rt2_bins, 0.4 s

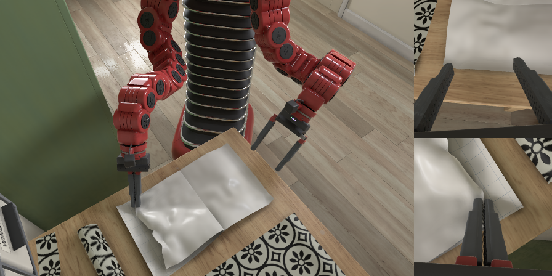R 763 -103 823, 63 10 -77, 20 -98 4, 2. L 587 235 890, 59 -44 -68, -60 -80 0, 80. Camera 1039 149 1595, -56 -11 -82, -19 98 0

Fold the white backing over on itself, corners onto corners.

0 128 128 128 128 128 128 255 143 107 123 131 133 132 0
